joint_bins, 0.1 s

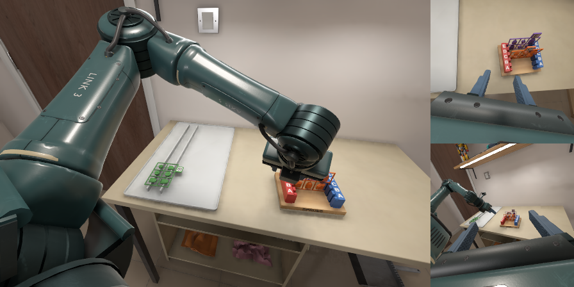R joints 5 34 64 138 -61 90 -13, 282 -301 342, 64 76 -7, 77 -64 1, 110. L joints 119 27 -112 120 -107 78 103, 463 94 180, 56 11 -82, 16 -99 -2, 50. Torso joints 316. Base. Head 35 35. Camera 101 51 481, 67 47 -57, 58 -82 0

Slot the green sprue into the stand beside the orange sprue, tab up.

128 128 128 128 128 128 128 255 127 143 128 126 141 122 95 117 128 128 128 128 128 128
